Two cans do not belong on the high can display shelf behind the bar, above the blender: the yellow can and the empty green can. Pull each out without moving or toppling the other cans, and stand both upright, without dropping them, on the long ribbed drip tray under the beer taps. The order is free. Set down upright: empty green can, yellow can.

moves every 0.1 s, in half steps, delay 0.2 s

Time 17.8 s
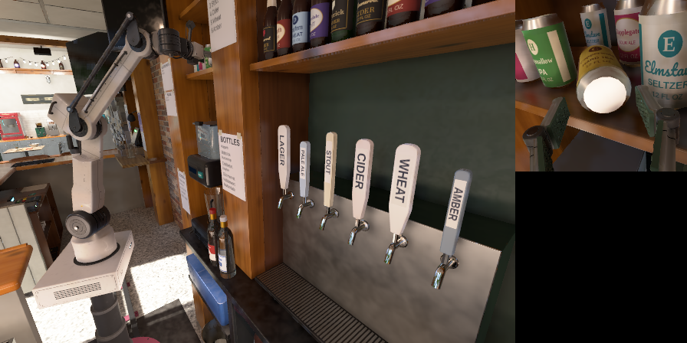C516 R447452544540509591591500459074e324518498

hold
hold
hold
R506500509
R509500518
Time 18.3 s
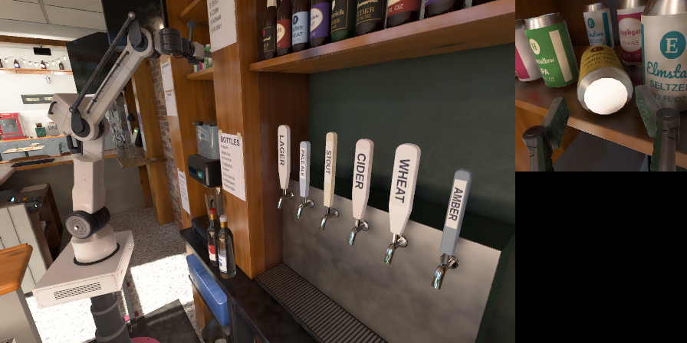C516 R448452544539509592592500461074e325519498

R513500527
R513500533
R510500535
R508500536
R507500538
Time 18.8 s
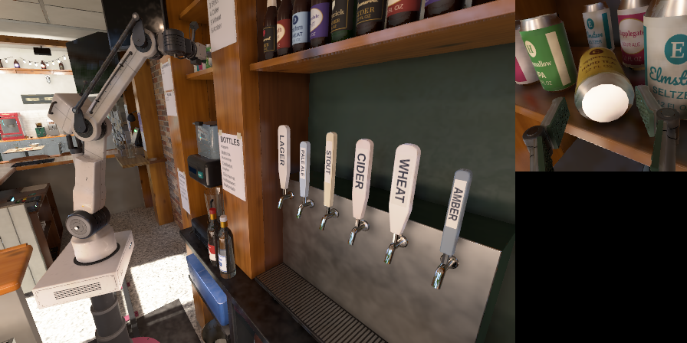C516 R449452548539509592592500461074e328519499

R507500538
R507500538
R510502537
R511502532
R510502526
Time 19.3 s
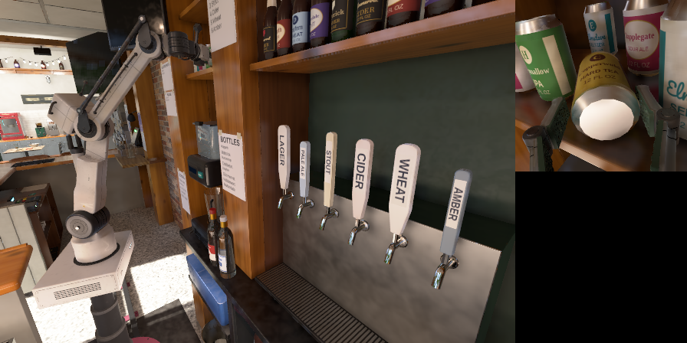C516 R451452555539509592592500461074e329520501

R507500517
R503500507
hold
R500500500500500500483
hold
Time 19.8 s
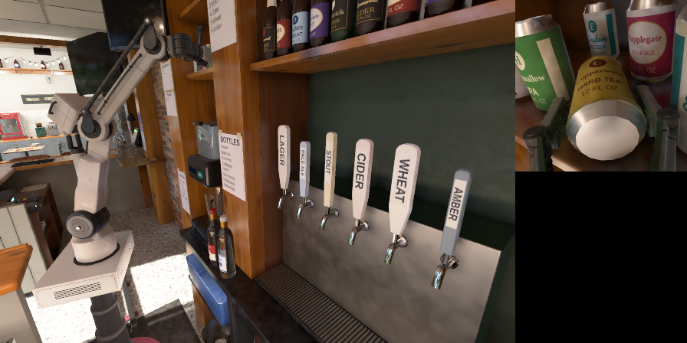C516 R453453561539509592592500461074e331521502

hold
hold
hold
hold
hold
